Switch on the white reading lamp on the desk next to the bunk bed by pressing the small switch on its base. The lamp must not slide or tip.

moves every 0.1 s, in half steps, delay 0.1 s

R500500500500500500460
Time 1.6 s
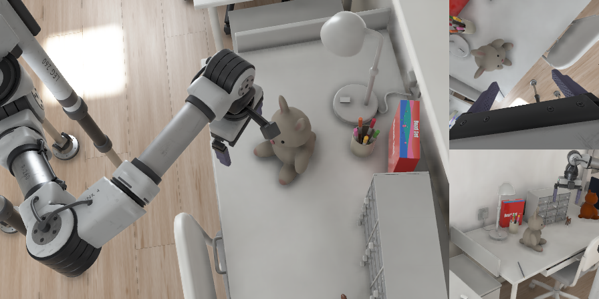C565 R479756370500600500449500414110e414707307

R500504516500500500460
R498508541500500500460
R500516570
R501522589500500500460
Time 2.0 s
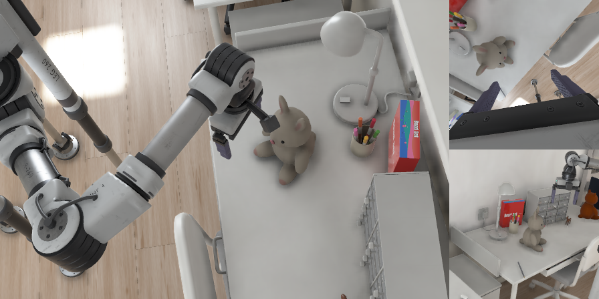C565 R479757375500600500449500414099e416707308

R503528601500500500460
R506532602500500500460
R511536601500500500460
R518542599500500500460
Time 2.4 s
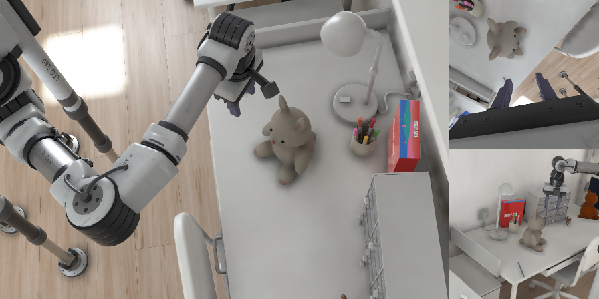C565 R479763395500600500449500414041e429707318

R525546594498500493466
R535550586493500486500
R548554575489502479500
R560558566484502473500
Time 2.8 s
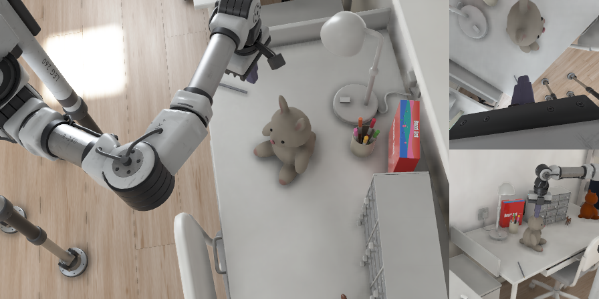C565 R485773414505600496449499414000e442709333

R571562554483502469500
R578562545483502469500
R585562533483502469500
R589560523481502469500
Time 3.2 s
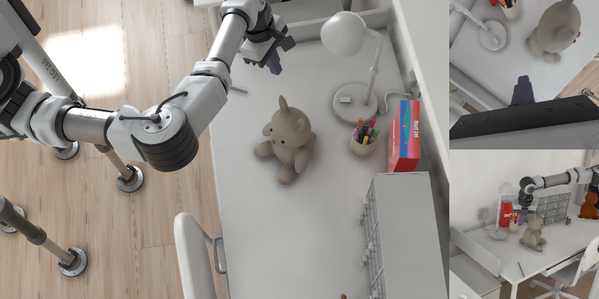C565 R499785425524596484447499415000e451711350

R592560512481502467500
R593560506481502469500
R595560498481502469500
R594558494481502469500
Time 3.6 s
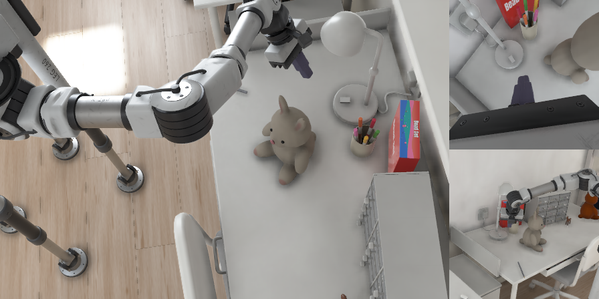C565 R518798428543585471446499416000e457717365

R587554488484500472500
R575548487487500478500
R559540485491500486500
R542530487
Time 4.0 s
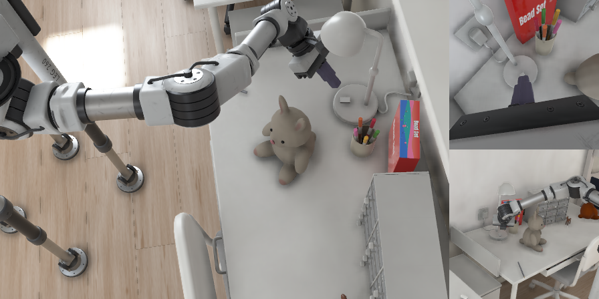C565 R534809426557573462445500417000e459726377

R525518490
R511508496
hold
hold
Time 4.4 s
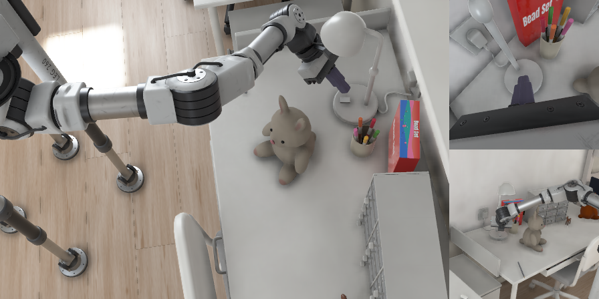C565 R539812425558572462445500416000e460730380

R500502498
R510510494
R516518492
R516526492
R512530493
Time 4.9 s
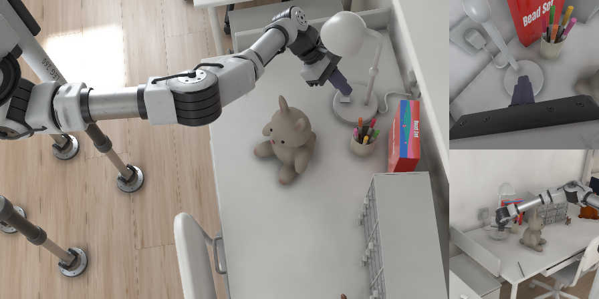C565 R541814424558572462445500416000e460732380

R507528496
R502522500
R500518502
R500516500
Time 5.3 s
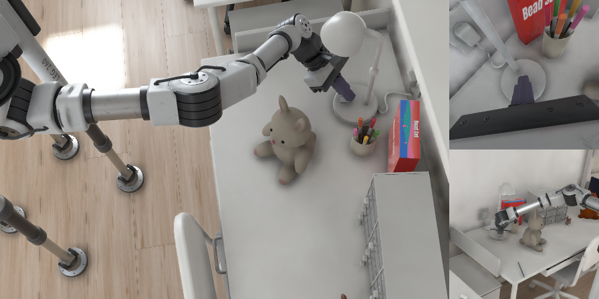C565 R542819423558572462445500416000e460736381

R500516500
R498516501
hold
hold
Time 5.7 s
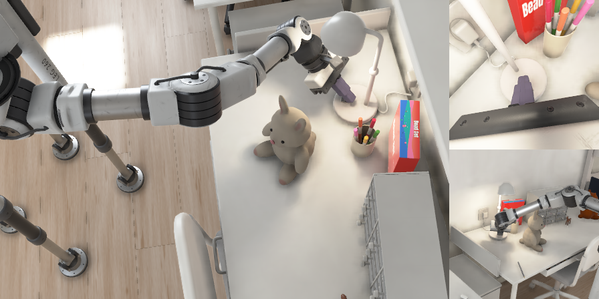C565 R543821423559571461445500416000e459737382

hold
R493498502501500502540
R486478505501500502540
R474452514501500502540
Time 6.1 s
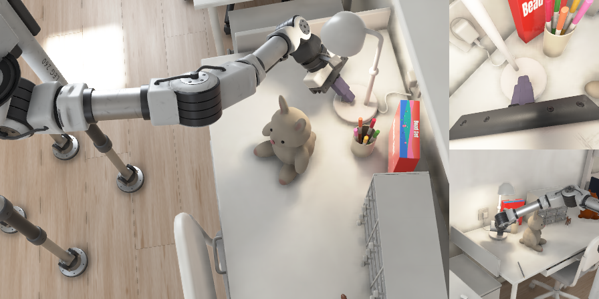C565 R542821424559571462445500416000e460737382

R461432528500500500540
R446434536500500500540
R439444539500502502540
R441454539500502502540
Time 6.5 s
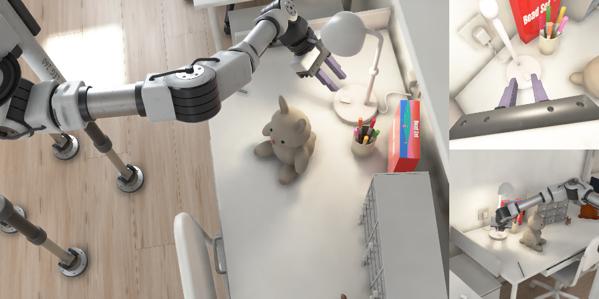C565 R533808429559571462445500416036e459728380

R446464538500500500540
R456474529500500500540
R468482521500500500538
R483490512
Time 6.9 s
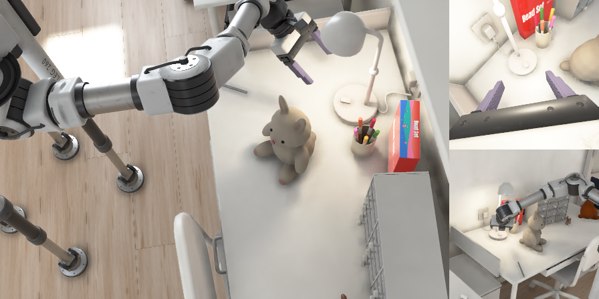C565 R523801436558572462445500417094e459722381

hold
hold
hold
hold
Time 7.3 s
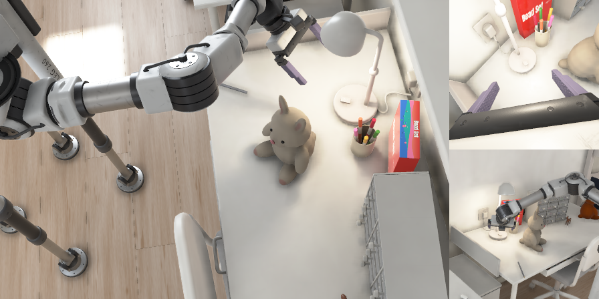C565 R521800437559571462445500416110e459721382

hold
hold
hold
hold
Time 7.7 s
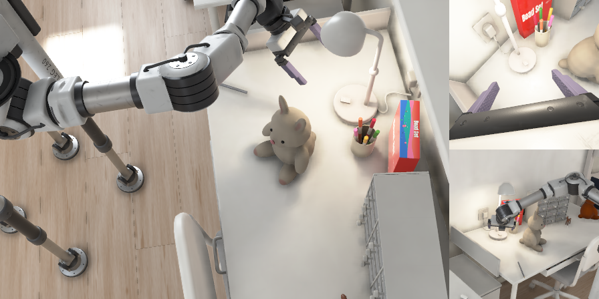C565 R521800437559571462445500416110e459721382

hold
hold
hold
hold
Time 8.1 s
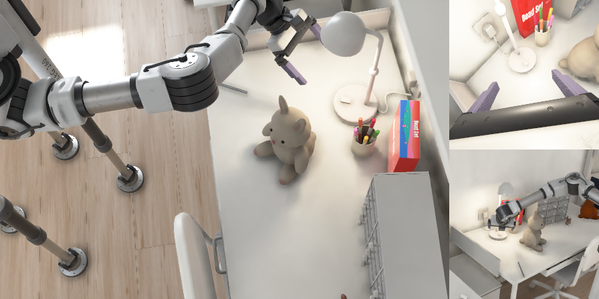C565 R521800437559571462445500416110e459721382

done
